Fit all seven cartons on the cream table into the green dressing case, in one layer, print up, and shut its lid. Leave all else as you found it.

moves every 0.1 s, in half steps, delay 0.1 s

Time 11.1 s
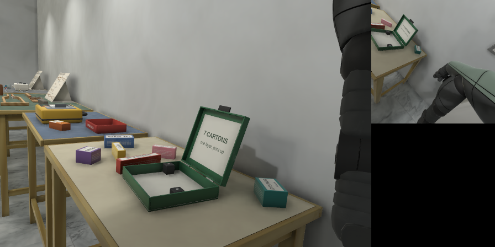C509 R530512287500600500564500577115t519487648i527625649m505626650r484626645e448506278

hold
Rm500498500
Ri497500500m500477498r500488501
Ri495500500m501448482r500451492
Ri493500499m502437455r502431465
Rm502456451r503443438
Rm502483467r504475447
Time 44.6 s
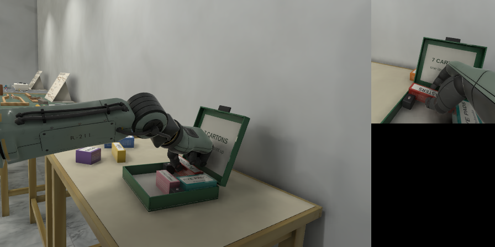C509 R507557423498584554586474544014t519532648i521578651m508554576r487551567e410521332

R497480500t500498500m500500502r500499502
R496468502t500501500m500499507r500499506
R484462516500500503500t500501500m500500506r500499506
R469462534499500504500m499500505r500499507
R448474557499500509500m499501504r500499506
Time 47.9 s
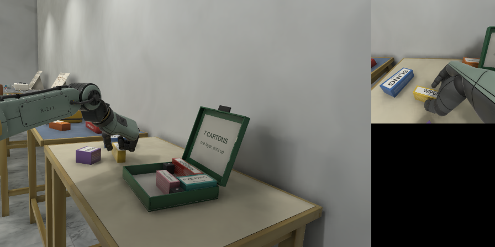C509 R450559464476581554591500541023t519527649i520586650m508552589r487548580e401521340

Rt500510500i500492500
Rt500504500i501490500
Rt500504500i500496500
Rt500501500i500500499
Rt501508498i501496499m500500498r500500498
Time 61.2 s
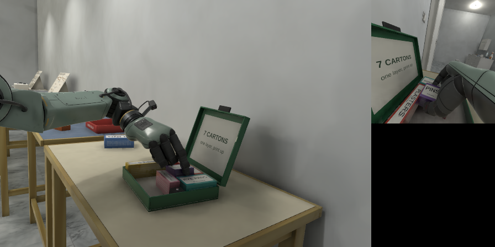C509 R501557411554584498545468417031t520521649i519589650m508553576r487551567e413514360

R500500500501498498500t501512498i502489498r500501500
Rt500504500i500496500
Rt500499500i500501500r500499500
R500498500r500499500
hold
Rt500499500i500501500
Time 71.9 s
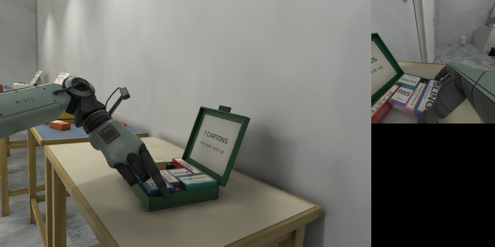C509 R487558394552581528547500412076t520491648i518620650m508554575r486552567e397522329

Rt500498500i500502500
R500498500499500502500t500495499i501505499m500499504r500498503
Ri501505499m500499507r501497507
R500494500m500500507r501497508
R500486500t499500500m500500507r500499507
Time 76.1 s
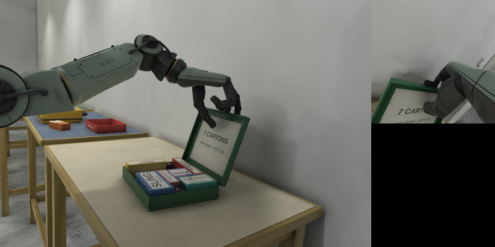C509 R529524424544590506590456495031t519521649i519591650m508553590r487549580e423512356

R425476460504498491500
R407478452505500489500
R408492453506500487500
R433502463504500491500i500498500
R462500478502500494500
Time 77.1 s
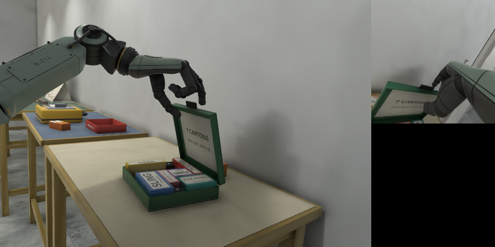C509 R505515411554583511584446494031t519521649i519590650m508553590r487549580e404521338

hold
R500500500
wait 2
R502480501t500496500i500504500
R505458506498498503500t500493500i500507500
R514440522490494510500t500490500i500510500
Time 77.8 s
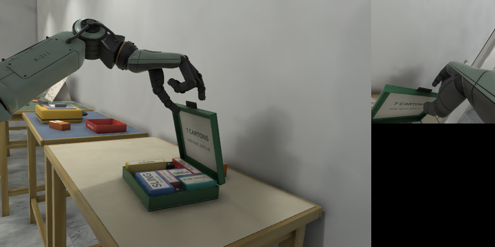C509 R504512411554584511584447494033t519520649i519592650m508553590r487549580e404521339

R524430539481488516500t500492500
R533442555473484520500i500504500
R537462562470484523500
R536476567468482524500
R534490570467480523500
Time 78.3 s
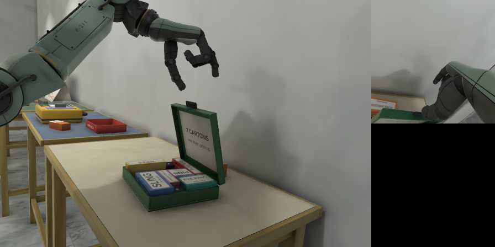C509 R511498422540592499591461512048t519510649i519602650m508553590r487549580e421511361

R536504571465480519500
R531524568467482516500
R525546562471484514500
R521564557472486512500
R518586547475488507500
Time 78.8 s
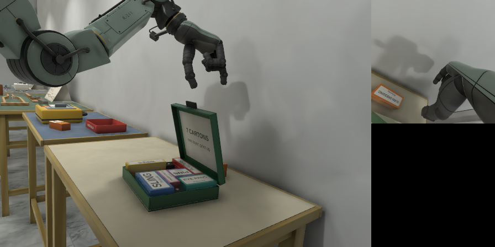C509 R519502439524594474592486536048t519510649i519602650m508553590r487549580e435495379

R516606540482488505500
R511622530488490504500
R507628522492494501500
R504624512496496499500
R500610507
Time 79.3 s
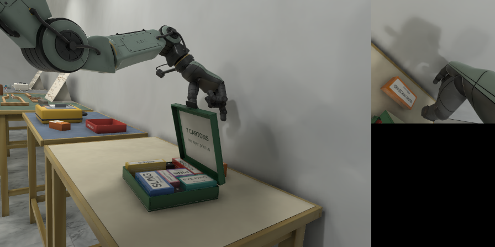C509 R523530448521589459589500545048t519510649i519602650m508553590r487549580e437489385

R498586503501498498500
R497560500
R498532499
R500512500
R500504500
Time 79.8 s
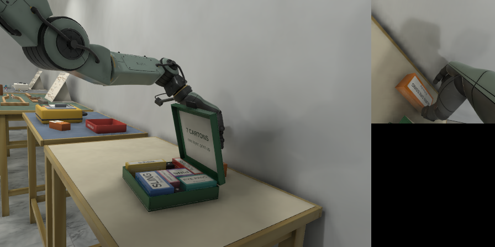C509 R523550449522588458589500547048t519510649i519602650m508553590r487549580e437488386

hold
hold
hold
R498510499t500503500i500498500
R498522499t500507500i500494500m500500498r500500498
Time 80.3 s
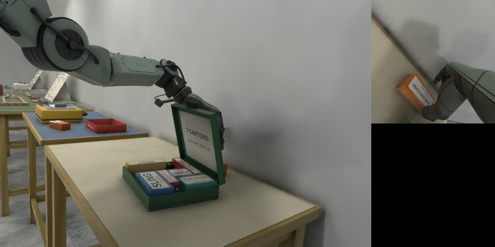C509 R523550449522588458588500547048t519510649i519602650m508553590r487549580e437488385

R500530500t500502500i500498500m499500500r500499500
R499530502
R499528502m500500501r500500501
R500522500502500501500
R500512500
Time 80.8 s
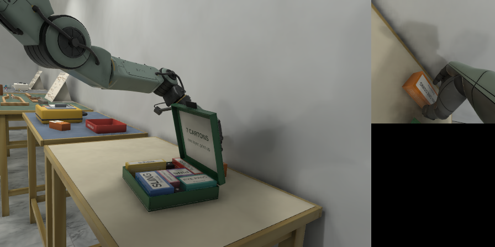C509 R523557449522588458589500546044t519513649i519599650m507553590r487548580e437487386

hold
hold
Rt500502500i500498500
Rt500506500i500494500
Rt500509500i500491500
Rt500510500i500494500
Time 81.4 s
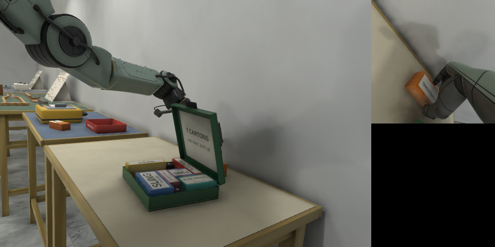C509 R523559449521589459588500547039t519516649i519595650m508553590r487548580e438487387

Rt500504500i500495500
Rt500498500i500499500
Rt501503499i501493499m500500499r500500498
Rt501511498i502488498m500499496r500500496
R500496500t501515498i502485498
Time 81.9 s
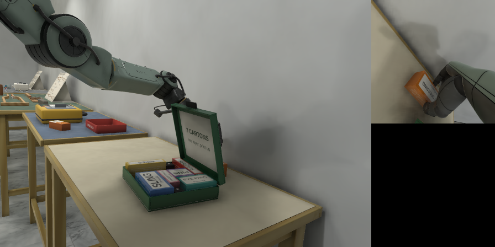C509 R523559449521589459588500547032t520520648i520590650m508553589r487549579e438487387

R500482500i501487498m500500496r500500496
R498466503500498500500t500516498i501486498m500500496r500500497
R486454512500488500500m500500496r500500497
R470446523502476501500i502485498m500500496r500501497
R456444528503468502500t501514498m500500496r500501497
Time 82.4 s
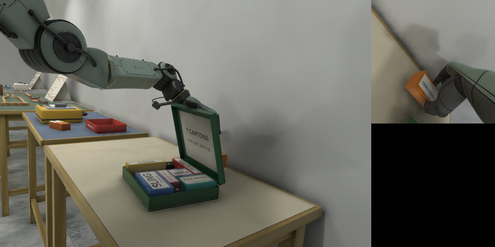C509 R521551451524589461585500552029t519522648i519590650m508552582r487549573e436490385

R445446530503464502500
R436448529502462504500m500500497r500501497
R423450527502458504500
R409452522502454504500m500501498r500501498
R394460511500452503500
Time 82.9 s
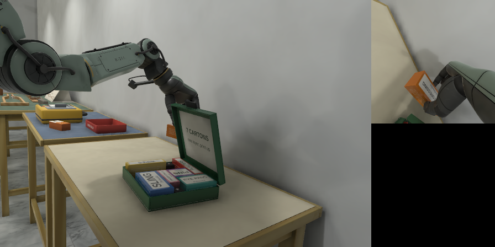C509 R504537460534590475560499580030t520522649i520589650m508552577r486550569e426500377

R388466500500452503500
R392478483499452502500
R402488466499450502500
R423502446499448502500
R450512428497448500500
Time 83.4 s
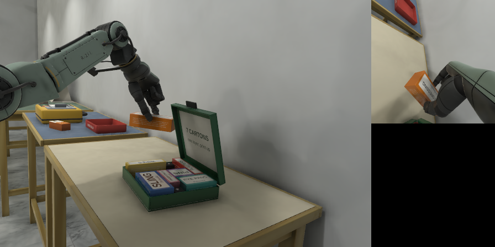C509 R475529456542590494517499599030t520522649i520589650m508553576r486551568e415512363

R484524411497450500500
R514532400498450499500
R535538398500454497500
R547540401501460498500
R550542411500466500500
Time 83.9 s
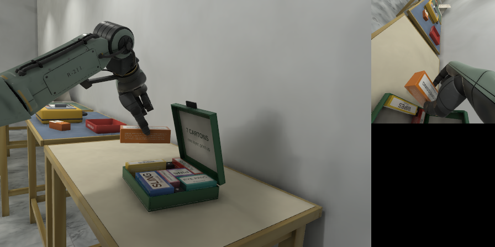C509 R476537432544589514471500596030t520522649i520589650m508553576r486551568e410519342

R548540424498472499500
R537534448498482499500
R523526470498490499500m500501499r500501499
R512516486
hold
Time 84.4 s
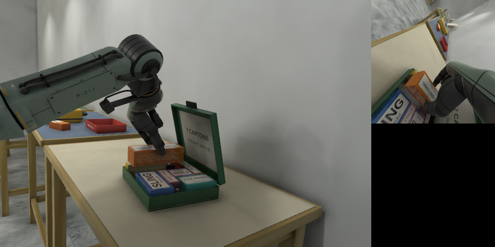C509 R485545418542588523453500588030t520522649i520589650m508554576r486551568e412520335

R501500498
hold
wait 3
R497504500500500503500
R497510498502498504500
R498514499
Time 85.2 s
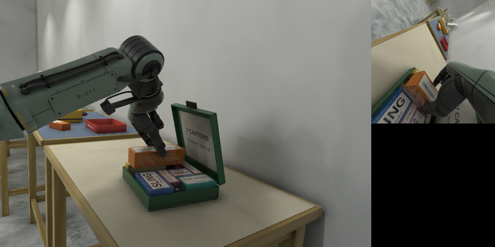C509 R485546417541588522453500588030t520522649i520589650m508554575r486552567e412520335

R500516500502500501500
R503514500
R506514499
R504514501
R503516500
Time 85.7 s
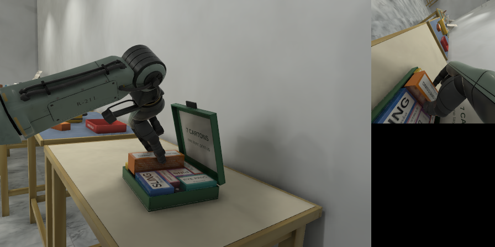C509 R486550417540589524452498588030t520522649i520589650m508554575r486552567e412520335

R500516500
R497514500
R497508500
hold
hold
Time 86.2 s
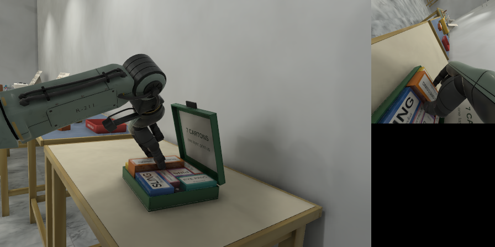C509 R486554417540589523453498588030t520522649i520589650m508554575r486552567e411520334

R502498501499500502500t501511498i501489498
Rt500504500i500496500
R500500500t500499500i500501500
hold
hold
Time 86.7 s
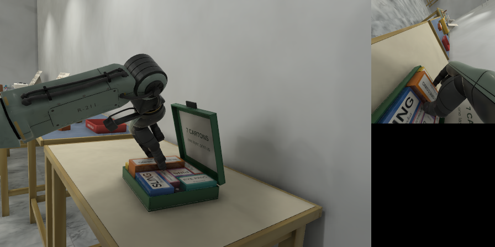C509 R486554417539589523453498588033t519520649i519591650m508554575r486552567e412520335

R500494500t500499500i500501500
R500480500t500497500i500503500
R500458500t500495500i500506500m500499504r500499503
R500432500499500502500t500497500i500504500m500498508r500499506
R502410501499502502500m500498509r500499506
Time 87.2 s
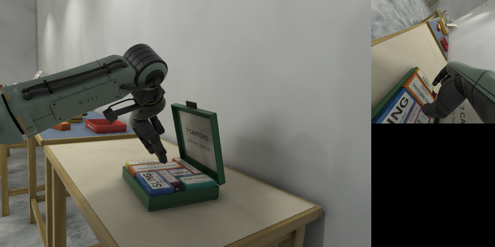C509 R486547417539589523453498588039t519516649i519596650m508553578r487551569e412520335

R504390501499506504500m500500507r500499507
R508380503497510508500m500501506r500499506
R512376504496518512500r500498505
R518378505496526517500
R525396506497536522500m500500501
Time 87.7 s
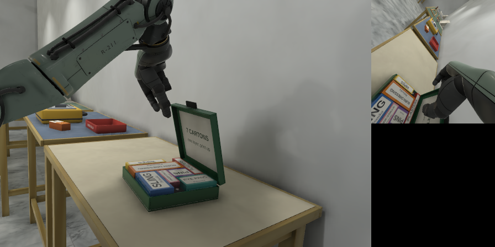C509 R488516417535592518463497593040t520516649i519596650m508553589r487549579e424516343

R528420505497542525500
R531450505499544526500
R531472505502546528500
R532488503505546528500
R533496501507546525500
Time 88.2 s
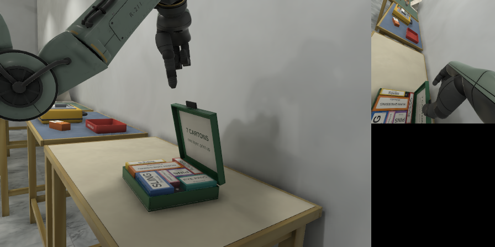C509 R495501418515599507504493600040t520516649i519596650m508553589r487548580e438507352

R533504499510546524500
R530508499513546524500
R526518498512540521500
R521530498511534515500
R514536498509522509500
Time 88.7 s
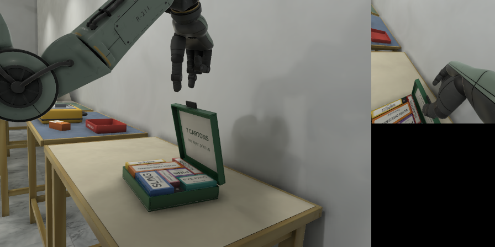C509 R502503418497599514545489588040t520516649i519596650m508553589r487548580e440507350

R506534499505512503500
R503522500
R500508500
hold
hold
